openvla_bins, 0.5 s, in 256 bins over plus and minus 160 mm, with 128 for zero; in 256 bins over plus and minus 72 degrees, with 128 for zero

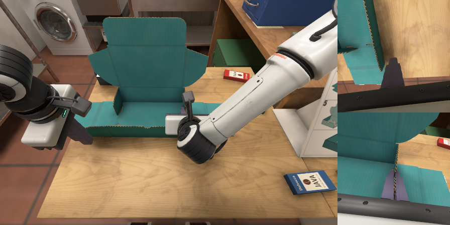R 57 -6 556, 1 -27 96, 100 1 0, 2. L -231 78 433, -1 51 86, 0 86 -51, 0. Base. Head 0 52. Camera 457, 0 -62 -78

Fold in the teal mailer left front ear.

128 128 128 128 128 128 0 129 99 165 122 128 128 0 128 128 128 128 128
